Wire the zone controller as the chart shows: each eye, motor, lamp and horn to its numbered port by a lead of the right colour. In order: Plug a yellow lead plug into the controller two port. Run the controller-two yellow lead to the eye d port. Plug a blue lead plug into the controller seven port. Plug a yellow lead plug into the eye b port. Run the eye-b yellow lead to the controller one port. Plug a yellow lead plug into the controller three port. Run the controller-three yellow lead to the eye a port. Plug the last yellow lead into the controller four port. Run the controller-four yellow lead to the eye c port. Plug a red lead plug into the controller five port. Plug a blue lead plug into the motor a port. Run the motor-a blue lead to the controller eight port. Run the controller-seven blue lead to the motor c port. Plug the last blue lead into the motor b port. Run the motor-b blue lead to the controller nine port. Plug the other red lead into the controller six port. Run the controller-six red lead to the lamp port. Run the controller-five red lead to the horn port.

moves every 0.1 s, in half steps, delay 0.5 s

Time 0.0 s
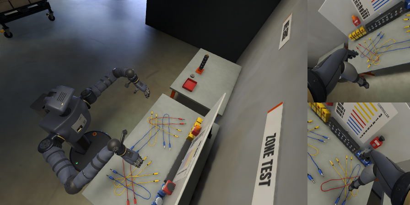C555 R489750308500600500595500469096t515488623i521606624m504606625r487607622l472604602e412739268 L496742434500600500405500531096t515512623i521394624m504394625r487393622l472396602e437743494

hold
R500496500 L500496500
R500488500e500488500 L500488500e500488500
R500474500e500474500 L500474500e500474500
R498462500e500462500 L498462500e500462500
R498452500e500456500 L498452500e502456498
R498444500e500450502 L498444500e504452496
R500452500e500454502 L500452500e502456498
R500460500e500460500 L500460500e500460500
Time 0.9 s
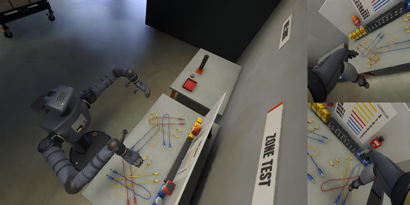C555 R490748308500600500595500469096t515488623i521606624m504606625r487607622l472604602e412738268 L496740434500600500405500531096t515512623i521394624m504394625r487393622l472396602e437742494

R500462500e500460500 L500462500e500460500
R500462500e500462500 L500462500e500460500
R500460498e500462500 L500460500e500460500
R500460500e500462500 L500460498e500460500
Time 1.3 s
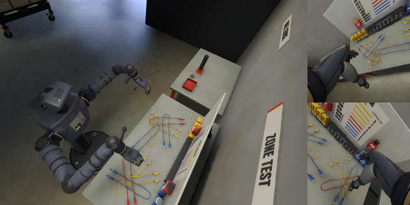C555 R489737308500600500595500469096t515488623i521606624m504606625r487607622l472604602e412728268 L496730435500600500405500531096t515512623i521394624m504394625r487393622l472396602e437733494

R500462500e500462500 L500462498e500462500
R500462500e500462500 L500462500e500464500
R500464500e500462498 L500464500e500464500
R498458500e500458500 L498458500e500458500
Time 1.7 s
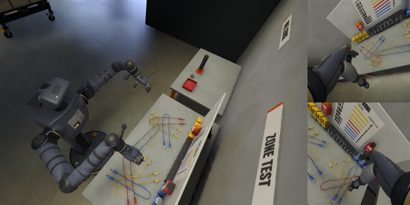C555 R489729308500600500595500469096t515488623i521606624m504606625r487607622l472604602e412720268 L496722435500600500405500531096t515512623i521394624m504394625r487393622l472396602e437725494

R498460500e500460500 L498458500e498458502
R500460498e500460500 L500458500e498460500
R500462500e500462500 L500464500e500464500
R500464500e500464498 L500466500e500464502
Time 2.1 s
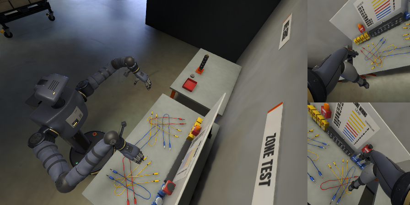C555 R489721308500600500595500469096t515488623i521606624m504606625r487607622l472604602e413712268 L496713434500600500405500531096t515512623i521394624m504394625r487393622l472396602e438716494

R500472500e500466496 L500472500e494464504
R500484500 L500482500e494474504
Le498494502
hold
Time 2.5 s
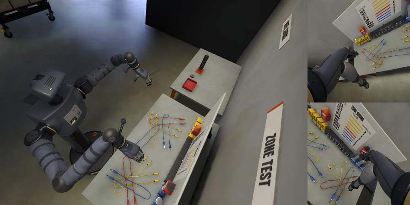C555 R489712308500600500595500469096t515488623i521606624m504606625r487607622l472604602e412703268 L496705434500600500405500531096t515512623i521394624m504394625r487393622l472396602e437708494

hold
hold
hold
B500500502
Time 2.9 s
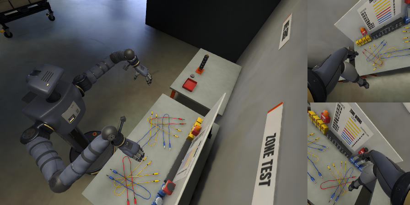C555 R489707308500600500595500469096t515488623i521606624m504606625r487607622l472604602e412696268 L496700434500600500405500531096t515512623i521394624m504394625r487393622l472396602e437701494

B500500509
B500500520
L500500504 B500500532
B500500542
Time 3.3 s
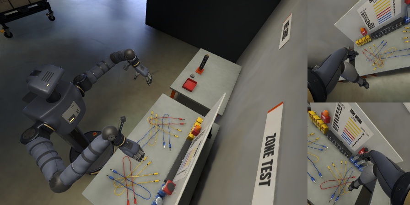C555 R490708308500600500595500469096t515488623i521606624m504606625r487607622l472604602e412696268 L496700434500600500405500531096t515512623i521394624m504394625r487393622l472396602e437701494

R500498506 L498500506 B500500551
B500500560
B500500567
R500500502 L498500502 B500500573
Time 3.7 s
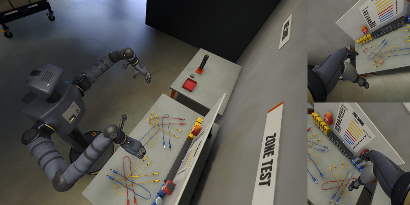C555 R492707313500600500596500473096t515488623i521606624m504606625r487607622l472604602e415696269 L494700439500600500404500527096t515512623i521394624m504394625r487393622l472396602e434701496

B500500577
B500500580
L498498501 B500500581
R498498499 B500500580
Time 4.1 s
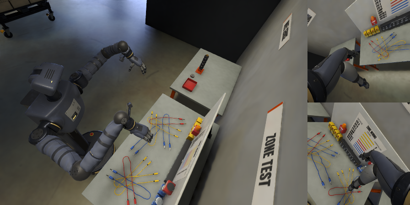C555 R501707336500600500599500488096t515488623i521606624m504606625r487607622l472604602e431696280 L483700462500600500401500512096t515512623i521394624m504394625r487393622l472396602e416701507

B500500578
B500500575
B500500570
B500500563
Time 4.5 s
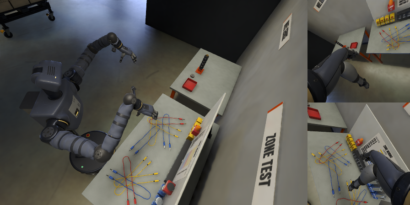C555 R508708372500600500599500511096t515488623i521606624m504606625r487607622l472604602e452696300 L461700490500600500401500489096t515512623i521394624m504394625r487393622l472396602e386701518

B500500555
R501500496 L502500497 B500500546
B500500536
B500500525
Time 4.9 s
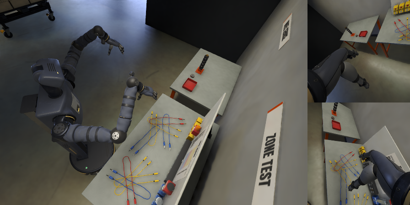C555 R506707407500600500594500534096t515488623i521606624m504606625r487607622l472604602e468696325 L433700511500600500406500466096t515512623i521394624m504394625r487393622l472396602e354701522

R501500496 L503498497 B500500514
R503500494 L504498496 B502500504
B509500500
L504500499 B519500499
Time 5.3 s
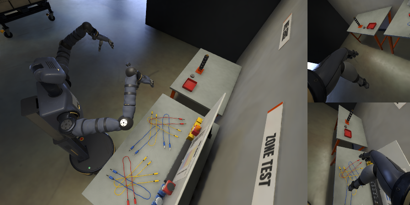C555 R500707431500600500588500548096t515488623i521606624m504606625r487607622l472604602e476696345 L412700522500600500412500452096t515512623i521394624m504394625r487393622l472396602e330701520

B530500500
B540500500
B549500500
B556500500
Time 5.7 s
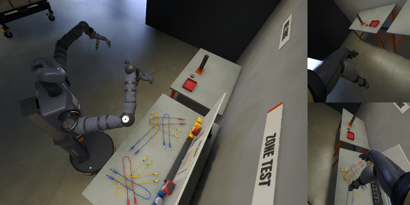C555 R498707435500600500586500551096t515488623i521606624m504606625r487607622l472604602e478696351 L407700524500600500414500449096t515512623i521394624m504394625r487393622l472396602e324701519

B561500500
B564500500
B566500500
B565500500
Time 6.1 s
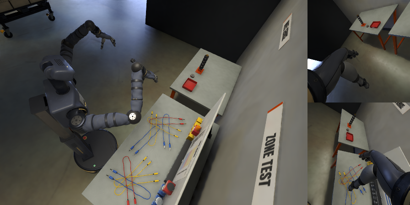C555 R510707442500600500586500551096t515488623i521606624m504606625r487607622l472604602e488696357 L419700531500600500414500449096t515512623i521394624m504394625r487393622l472396602e334701525

B563500500
B558500500
B552500500
B544500500
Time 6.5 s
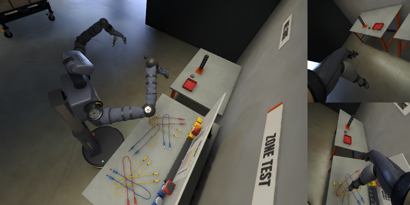C555 R533707456500600500586500551096t515488623i521606624m504606625r487607622l472604602e509696370 L442700544500600500414500449096t515512623i521394624m504394625r487393622l472396602e356701538

B535500500
B525500500
B514500500
B505500498
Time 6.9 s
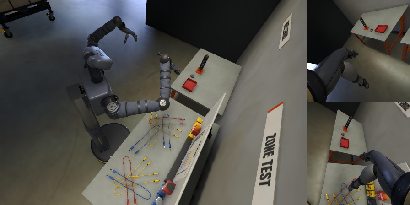C555 R556708470500600500586500551096t515488623i521606624m504606625r487607622l472604602e532696383 L466700558500600500414500449096t515512623i521394624m504394625r487393622l472396602e379701552

B500500493
B499500484
B500500474
L507500498 B500500465
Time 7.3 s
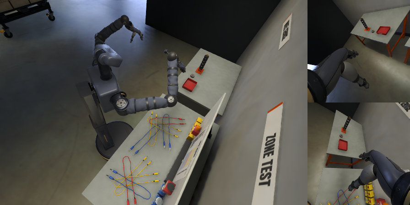C555 R568708477500600500586501551096t515488623i521606624m504606625r487607622l472604602e546696391 L477700565500600500414500449096t515512623i521394624m504394625r487393622l472396602e392701560

B500500458
R504502495 B500500450
L498498496 B500500443
L498498496 B500500437
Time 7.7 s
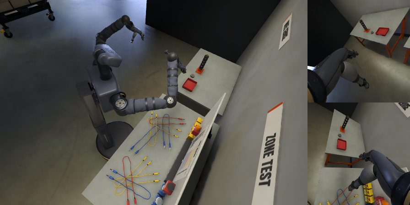C555 R568707472500600500588500548096t515488623i521606624m504606625r487607622l472604602e546696389 L480700563500600500413500452096t515512623i521394624m504394625r487393622l472396602e396701561

R499498497 B500500431
B500500426
B500500422
R499500497 L501500498 B500500420
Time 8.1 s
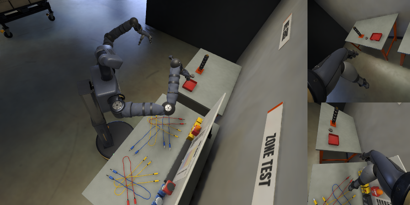C555 R575708452500600500593500536096t515488623i521606624m504606625r487607622l472604602e542696375 L500700555500600500407500464096t515512623i521394624m504394625r487393622l472396602e413701563

B500500417
B500500416
L499498498 B500500416
B500500417
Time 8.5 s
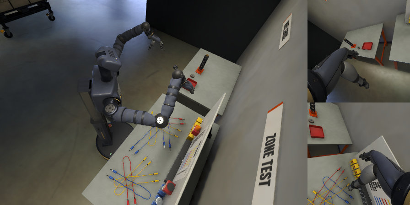C555 R578707420500600500599500516096t515488623i521606624m504606625r487607622l472604602e529696352 L526700535500600500401500484096t515512623i521394624m504394625r487393622l472396602e442701562

B500500419
B500500422
B500500426
B500500431
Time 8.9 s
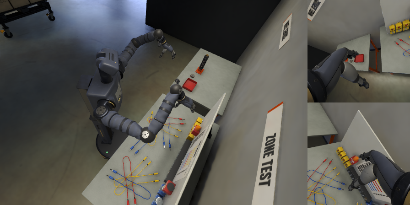C555 R572707382500600500600500492096t515488623i521606624m504606625r487607622l472604602e509696328 L550700507500600500400500508096t515512623i521394624m504394625r487393622l472396602e475701553

L498500502 B500500436
B500500443
R500498502 B500500450
L499500504 B500500458
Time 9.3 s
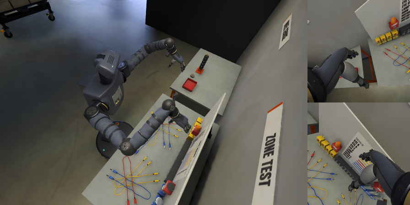C555 R558707348500600500595500468096t515488623i521606624m504606625r487607622l472604602e484696310 L566700474500600500405500531096t515512623i521394624m504394625r487393622l472396602e505701537

R501498504 B500500466
R501500504 B500500474
B500500483
R501500504 L500500504 B500500492
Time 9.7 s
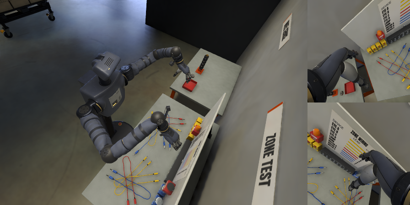C555 R542707324500600500588500452096t515488623i521606624m504606625r487607622l472604602e461696300 L573700447500600500412500548096t515512623i521394624m504394625r487393622l472396602e525701519

hold
hold
hold
hold
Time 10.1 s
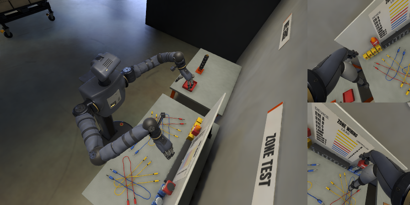C555 R533707313500600500583500443096t515488623i521606624m504606625r487607622l472604602e448696297 L575700433500600500417500556096t515512623i521394624m504394625r487393622l472396602e535701508

hold
E496505
E483526
E466553
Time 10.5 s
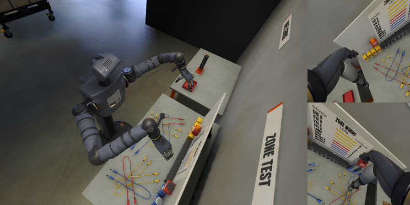C555 R532707313500600500582500443096t515488623i521606624m504606625r487607622l472604602e446696297 L575700432500600500418500557096t515512623i521394624m504394625r487393622l472396602e536701506

E453573
E453572
E467550
hold
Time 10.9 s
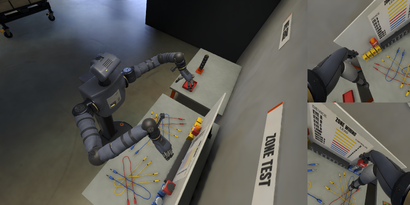C555 R532707313500600500582500443096t515488623i521606624m504606625r487607622l472604602e447696297 L575700432500600500418500557096t515512623i521394624m504394625r487393622l472396602e536701507

hold
hold
hold
hold
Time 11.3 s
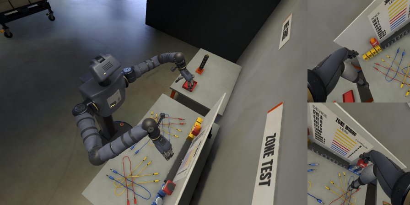C555 R532707313500600500582500443096t515488623i521606624m504606625r487607622l472604602e447696297 L575700432500600500418500557096t515512623i521394624m504394625r487393622l472396602e536701507

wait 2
Li499500500m500507500r500502500
Li497500500m500533494r500520501l501508504
Li495500500m501555473r501551487l503537506
Li495500500m502551457r502562458l507561486
Lm502528461r502542447l506554460
Lr502516462l505527456
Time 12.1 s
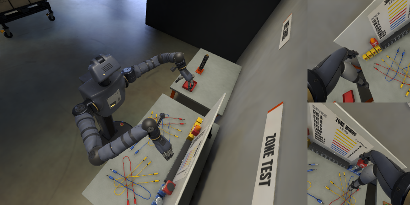C555 R532707313500600500582500443096t515488623i521606624m504606625r487607622l472604602e447696297 L575700432500600500418500557096t515512623i521394624m504394625r487393622l472396602e536701507

Lm500503492r501502486l501504474
Lm500501494r500500498l500500491
Lr500500498
R499502503502500499500 Lm500499497l500500498
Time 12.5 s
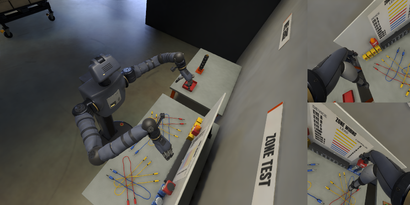C555 R532707313500600500582500443096t515488623i521606624m504606625r487607622l472604602e447696297 L575700432500600500418500557076t515512623i516395624m505448600r488445607l474435607e536701507

R500506507504498499500 Lr500500498l500500498
R502510513512496499500 Lr500500498
R503514522518494498500 Ll500500498
R504520531524492496500 Lr500499499
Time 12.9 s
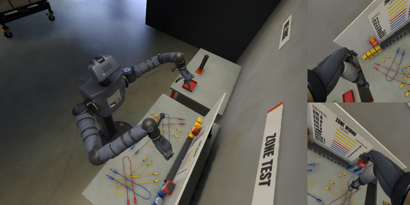C555 R532707313500600500582500443096t515488623i521606624m504606625r487607622l472604602e447696297 L575700432500600500418500557071t515512623i515395624m506457577r490461570l479461564e536701507

R504524538528492495500
R502524545535492495500e492530491 Ll500499499
R500522553543490495500e492532491
R496518561548490496500e489542491
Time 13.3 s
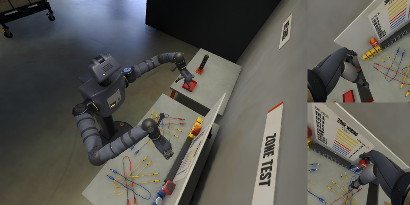C555 R532708315500600504583502444096t515488623i521606624m504606625r487607622l472604602e447697296 L575700432500600500418500557072t515512623i515395624m506456574r490461567l479462561e536701507

R492512566555490496500e489552491
R488504567561492494500e484556491
R484492565567492495500e483558492
R478482559574494498500e478560493
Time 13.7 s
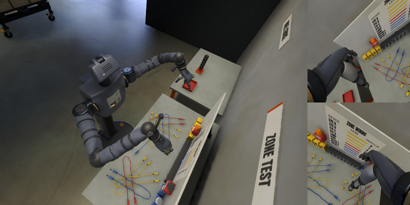C555 R533713324503597525586510450096t515488623i521606624m504606625r487607622l472604602e446703295 L575700432500600500418500557072t515512623i515395624m506456574r490460566l478461560e536701507

R473468553580496500500e475566495
R468454542584498503500e468564495
R463442528588498505500e466568499
R460432506592500507500e460570501
